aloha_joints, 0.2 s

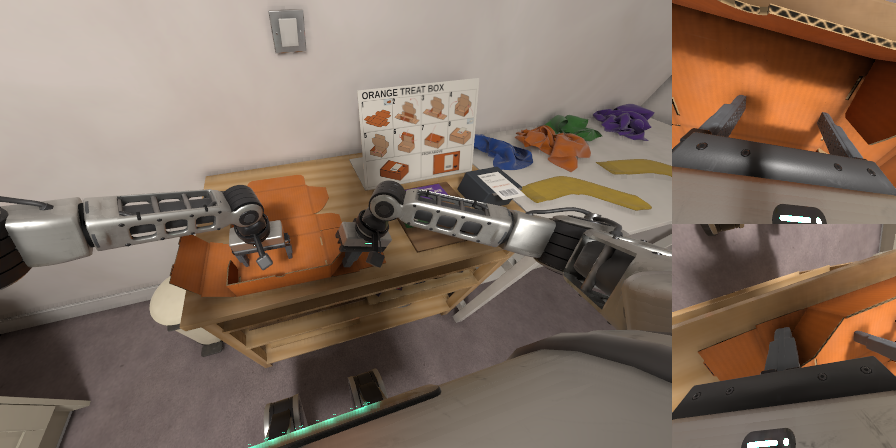R joints 41 44 -63 107 67 -73 55, 386 -124 25, 1 34 -94, 4 94 34, 0. L joints 77 21 -107 86 74 -66 69, 457 70 15, 9 0 -100, 4 100 0, 100. Torso joints 398. Base. Head -15 50. Camera 112 -20 517, 62 -17 -76, -26 -97 0
[1.350, 0.368, -1.869, 1.503, 1.288, -1.153, 1.197, 0.91, 0.714, 0.776, -1.108, 1.859, 1.164, -1.269, 0.955, 0.00, 0.398, 0.000, 0.000, 0.000, -0.263, 0.872]

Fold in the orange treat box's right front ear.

[1.326, 0.358, -1.882, 1.478, 1.274, -1.129, 1.194, 0.91, 0.763, 0.665, -1.116, 1.748, 1.154, -1.297, 0.950, 0.00, 0.397, 0.000, 0.000, 0.000, -0.263, 0.872]
